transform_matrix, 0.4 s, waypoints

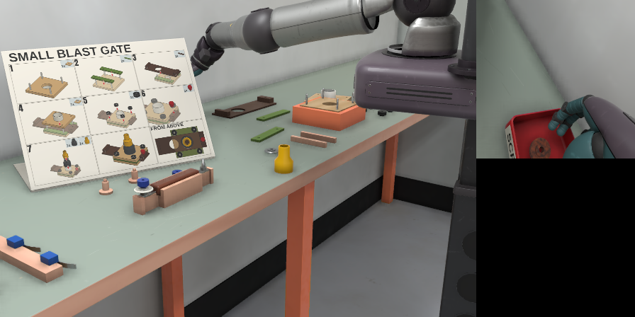R 750 -208 46, 1 1 -100, 93 38 1, 43, tips 15 16 124, 24 74 125, 7 75 125, -10 42 58, -22 41 53. Base. Camera -133 1173 448, 43 -84 -32, -89 -45 0
matrix: -0.375 0.927 0.006 0.750 0.927 0.375 0.005 -0.208 0.003 0.007 -1.000 0.046; gripper: 0.043; thumb: 0.015 0.016 0.124; index: 0.024 0.074 0.125; middle: 0.007 0.075 0.125; ring: -0.010 0.042 0.058; little: -0.022 0.041 0.053
base: 0.000 0.000 0.000

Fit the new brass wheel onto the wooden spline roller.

matrix: -0.362 0.932 0.005 0.676 0.932 0.362 0.005 -0.156 0.003 0.007 -1.000 0.085; gripper: 0.041; thumb: 0.015 0.018 0.124; index: 0.024 0.075 0.125; ring: -0.010 0.041 0.064; little: -0.022 0.040 0.058
